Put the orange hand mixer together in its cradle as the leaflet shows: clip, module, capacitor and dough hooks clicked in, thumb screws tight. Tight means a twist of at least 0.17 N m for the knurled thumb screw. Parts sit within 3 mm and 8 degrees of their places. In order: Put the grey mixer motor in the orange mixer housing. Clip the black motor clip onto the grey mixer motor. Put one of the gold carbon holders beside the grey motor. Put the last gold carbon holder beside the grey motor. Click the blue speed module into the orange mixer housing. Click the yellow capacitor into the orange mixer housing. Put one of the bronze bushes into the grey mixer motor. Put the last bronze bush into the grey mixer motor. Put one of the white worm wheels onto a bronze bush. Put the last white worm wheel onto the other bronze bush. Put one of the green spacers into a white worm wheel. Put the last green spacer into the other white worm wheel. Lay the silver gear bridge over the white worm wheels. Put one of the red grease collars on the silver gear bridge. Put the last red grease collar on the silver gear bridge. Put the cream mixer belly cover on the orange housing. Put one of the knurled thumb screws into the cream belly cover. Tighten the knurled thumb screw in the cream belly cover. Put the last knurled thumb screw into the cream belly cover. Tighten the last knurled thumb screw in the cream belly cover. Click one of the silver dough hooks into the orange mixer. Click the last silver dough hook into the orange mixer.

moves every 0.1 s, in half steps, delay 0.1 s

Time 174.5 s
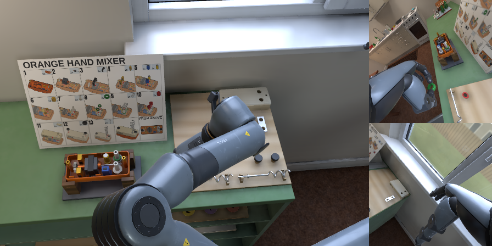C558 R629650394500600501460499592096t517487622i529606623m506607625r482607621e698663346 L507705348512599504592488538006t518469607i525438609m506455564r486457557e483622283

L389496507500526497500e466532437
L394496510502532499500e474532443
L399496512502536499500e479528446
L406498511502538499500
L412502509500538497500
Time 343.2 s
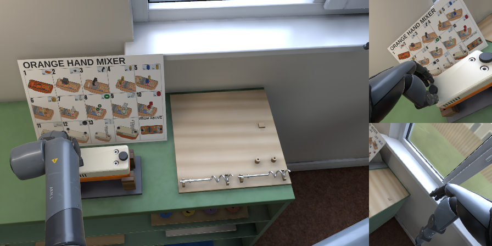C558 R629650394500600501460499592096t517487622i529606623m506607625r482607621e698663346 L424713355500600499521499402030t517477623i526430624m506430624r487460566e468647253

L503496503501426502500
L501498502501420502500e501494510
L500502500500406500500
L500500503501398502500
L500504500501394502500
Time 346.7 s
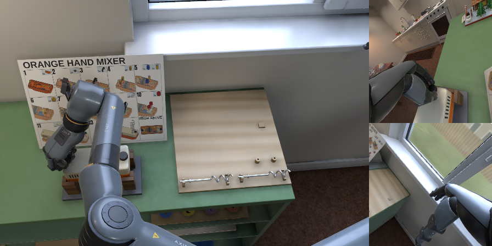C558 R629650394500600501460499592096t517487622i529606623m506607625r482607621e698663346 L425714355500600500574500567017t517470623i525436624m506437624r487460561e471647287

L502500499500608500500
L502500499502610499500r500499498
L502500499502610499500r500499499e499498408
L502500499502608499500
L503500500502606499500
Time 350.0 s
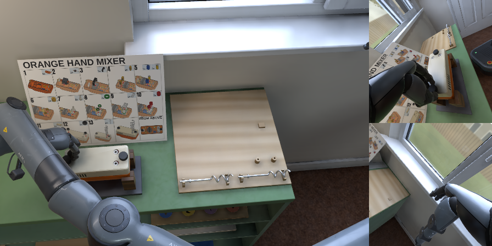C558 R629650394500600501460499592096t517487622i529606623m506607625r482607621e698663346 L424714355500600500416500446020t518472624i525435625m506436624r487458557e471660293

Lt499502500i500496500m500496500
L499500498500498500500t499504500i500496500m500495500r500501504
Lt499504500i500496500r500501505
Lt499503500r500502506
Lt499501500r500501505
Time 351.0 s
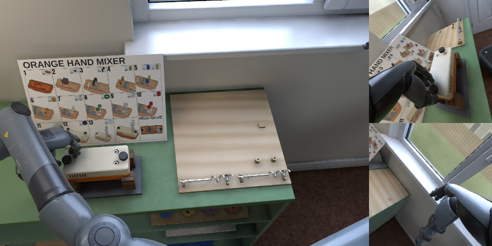C558 R629650394500600501460499592096t517487622i529606623m506607625r482607621e698663346 L424714355500600499430499429031t517477624i526429625m506429625r487460566e467656281

L503496500503408500500
L503498500503410500500
L503496500501416502500
L503496500501420502500
L501496502503424500500
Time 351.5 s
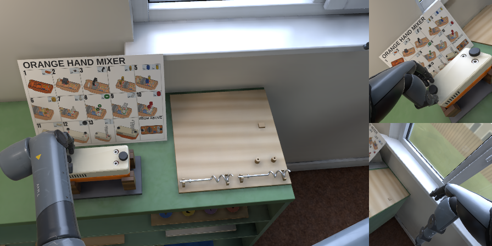C558 R629650394500600501460499592096t517487622i529606623m506607625r482607621e698663346 L424713355500600498502498400031t517477624i526429625m506429624r487460567e468647256

L503498503503424500500
L503498503501426502500
L503498503501424502500e500496506
L501500502501412502500
L500500503501400502500
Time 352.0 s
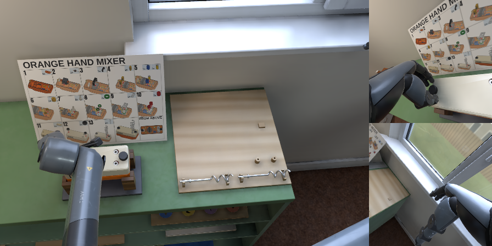C558 R629650394500600501460499592096t517487622i529606623m506607625r482607621e698663346 L425713355501600499566499425031t517477624i526429625m506429624r487460567e469646251

L498504501498394501500e496494568
L497504503498392501500
L498502501498390501500
L500504500498392501500e510502603
L500504500499392498500
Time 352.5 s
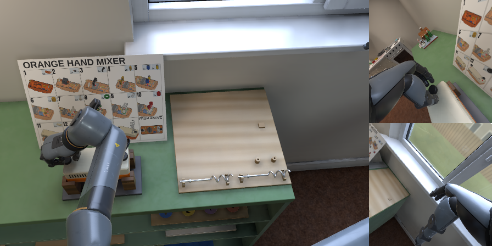C558 R629650394500600501460499592096t517487622i529606623m506607625r482607621e698663346 L425713355500600500599500512031t517477624i526429625m506429624r487460567e468646269

L498502501499392498500
L500504500499392498500
L500504500497396500500e539534604
L503504500499432498500
hold
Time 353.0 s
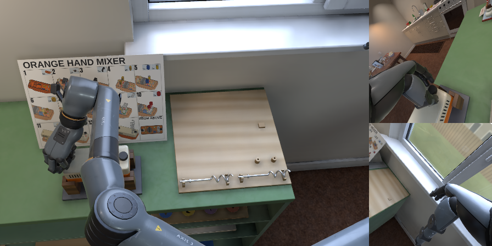C558 R629650394500600501460499592096t517487622i529606623m506607625r482607621e698663346 L424714355500600500544500590031t517477624i526429625m506429624r487460567e474651296

L503498497500496500500
hold
L500500500
hold
Lt500497500i500503500m500502500
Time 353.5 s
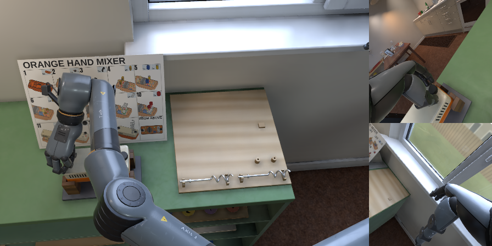C558 R629650394500600501460499592096t517487622i529606623m506607625r482607621e698663346 L424714355500600500534500594031t517477624i526429625m506429624r487460567e476653300

Lt500494500i499506500m500508500
L500498497m500507500
Lt500495500i499506500
L499498498500504500500t500498500i500505500m500504500
L500500500500532500500t501493498i500504499m500503499r500500499
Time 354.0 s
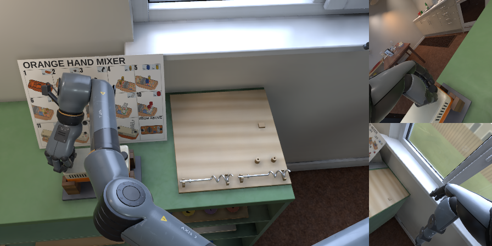C558 R629650394500600501460499592096t517487622i529606623m506607625r482607621e698663346 L424714355500600500534500594020t517472624i525435625m506436624r487460567e476652300

L500500500500566500500t502485495i500506497m500506497r500500497
L503500500500586500500t502479493i499510496m500508496
L502500499500592500500t502481494r500500497
L500500500500596500500t502481494i499511497m500509497r500500497e480478411
L501500502502598499500r500500497
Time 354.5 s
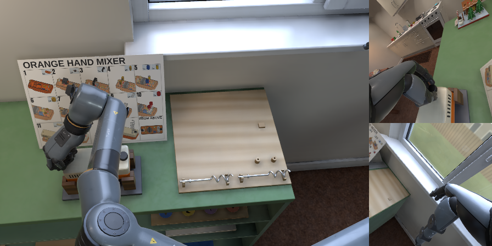C558 R629650394500600501460499592096t517487622i529606623m506607625r482607621e698663346 L425714355500600499581501559016t517470623i525436624m506438624r487460564e470647284

L501500502502602499500t502481494r500500497
L501500502500602500500
L501500502500602500500r500499497
L503500500500602497500
L503500500502598499500
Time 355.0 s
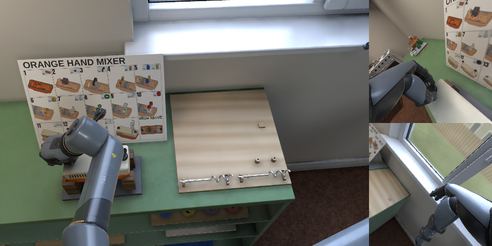C558 R628650394500600501460499591096t517487622i529606623m506607625r482607621e698663346 L424714355500600499595500470016t517470623i525437625m506438624r487459559e468646259

L501502502502592499500m500509496r500499499
L501500502502582499500
L501500502500574500500e503492500
L501502502500568500500
L501500502500564500500
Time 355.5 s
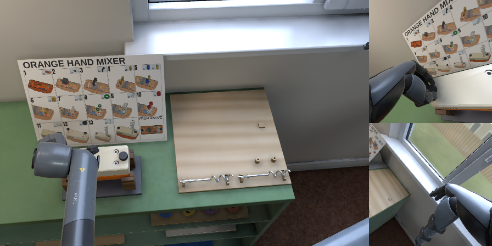C558 R628650394500600501460499591096t517487622i529606623m506607625r482607621e698663346 L424714355500600500544500410016t516470623i525437625m506438624r487458557e468646251

L501500502498560501500
L500500500497560500500
L500500500499562498500
L501500502500566500500
L501500502500570500500
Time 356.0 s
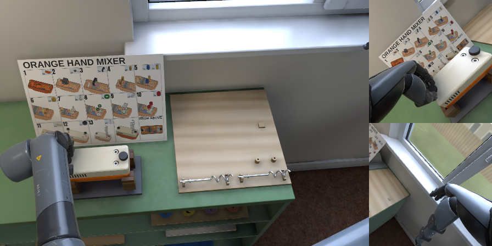C558 R629650394500600501460499592096t517487622i529606623m506607625r482607621e698663346 L424714355500600500488500401016t517470623i525437625m506438624r487458557e467648259

L498500501499574498500
L498500501499572498500
L498500501497566500500e513528600
L498500501498556501500
L498498501498548501500
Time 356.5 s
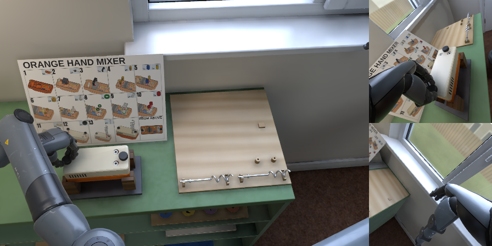C558 R629650394500600501460499592096t517487622i529606623m506607625r482607621e698663346 L424714355500600500431500427016t517470623i525437625m506438624r487458557e467655280

L499500498497530500500
L502500499497512500500
L502500499
hold
Lt500484495i499508497m500506497r500499499
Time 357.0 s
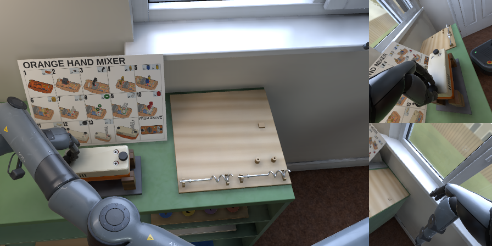C558 R629650394500600501460499592096t517487622i529606623m506607625r482607621e698663346 L424714355500600500416500445016t518470623i525437625m506439624r487458557e471659293

Lt500494498i500503499m500502499
Lt500501500i500499500m500499500r500501500
Lt500501500i500499500m500499500r500501501
Lt500501500i500498500m500498500
Lt500502500i500498500m500498500
Lt500505500i501494500m500494500r500500501
Lt500505500m500494500r500501505
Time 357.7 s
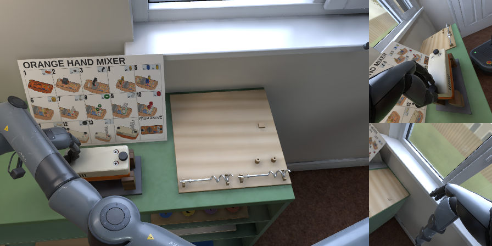C558 R629650394500600501460499592096t517487622i529606623m506607625r482607621e698663346 L424714355500600500416500445023t517474623i525434625m506436624r487458557e471659293

Lt500503500r500501505
Li500499500r500501506
L497500500500498500500r500501505
L498498501500482500500t499499500m500499501
L500498500500464500500
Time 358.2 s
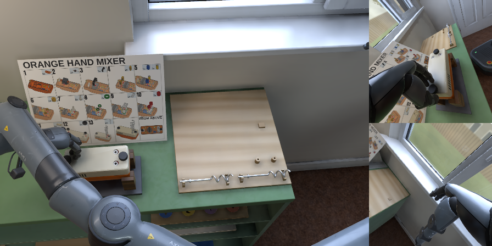C558 R629650394500600501460499592096t517487622i529606623m506607625r482607621e698663346 L424714355500600500417500444032t517478623i526429625m506430624r487460565e471659293

L502498496500452500500
L502496496500436500500e485460401
L503496500503416500500
L504498499503406500500
L504498499503410500500
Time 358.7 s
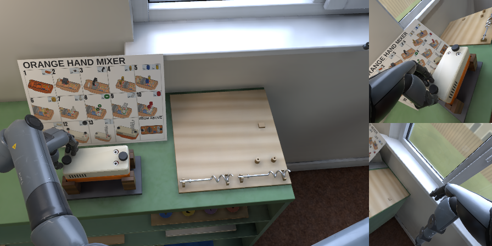C558 R629650394500600501460499592096t517487622i529606623m506607625r482607621e698663346 L424714355500600499463499407031t516477623i526429625m506429625r487460566e467651270

L503498500503414500500
L503500500502420499500
L504500502503426500500e509486465
L504500502501426502500
L504500502501426502500
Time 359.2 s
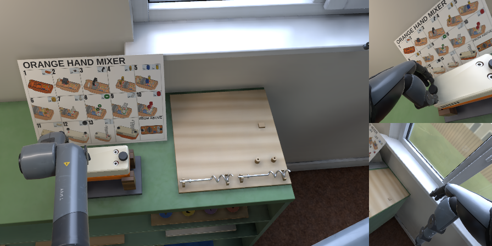C558 R629650394500600501460499592096t517487622i529606623m506607625r482607621e698663346 L424714355500600499537499407031t516477623i526429625m506429625r487460566e469645253

L501502502501424502500
L501504502500412500500
L500504503500398500500
L500502503501394502500
L500502500500400503500e501490577
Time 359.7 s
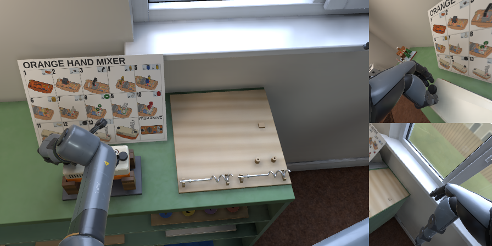C558 R629650394500600501460499592096t517487622i529606623m506607625r482607621e698663346 L425714355501600500593499464031t516477623i526429625m506429625r487460566e468645257

L500502500498436501500
hold
L500500497
hold
hold
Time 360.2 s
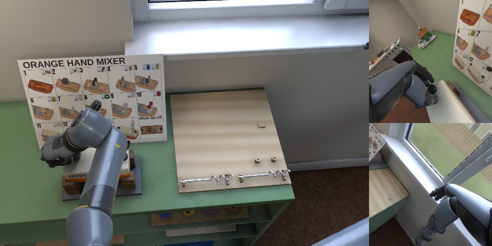C558 R629650394500600501460499592096t517487622i529606623m506607625r482607621e698663346 L425714355500600500600500501031t516477623i526429625m506429625r487460566e468644267

hold
Lt500498500i500503500m500504500
Lt500495500i500505500m500506500
Lm500506500
Lt500496500i500505500m500506500
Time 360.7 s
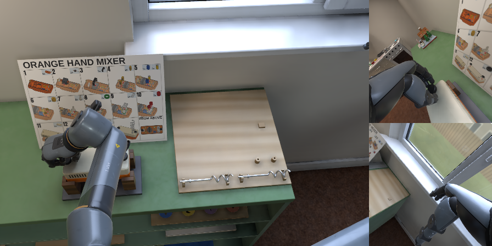C558 R629650394500600501460499592096t517487622i529606623m506607625r482607621e698663346 L425714355500600500600500501024t517474623i525433625m506433625r487460566e468644267

Lt500497500i500505500m500501499
Lt500496500i500501500
L502500499t501498499i500502499m500504498
Lt501491497i500506498m500508498r500499498
Lt501487496i499509497m500510497r500500497
Li499508498
L502498499500506500500r500500497
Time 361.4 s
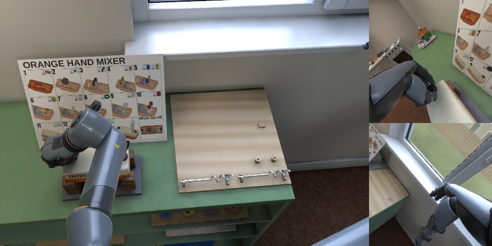C558 R629650394500600501460499592096t517487622i529606623m506607625r482607621e698663346 L425714355500600500600500500017t517470623i525436624m506437625r487459564e468644267

L502498499500546500500t501486496r500500497
L503500500500588500500t501484496i499509498m500509497r500500497
L502500499500604500500t502482494i499509497m500510496r500500497
L502500499502604499500t502482494i499510497
L500500500502594499500r500499498
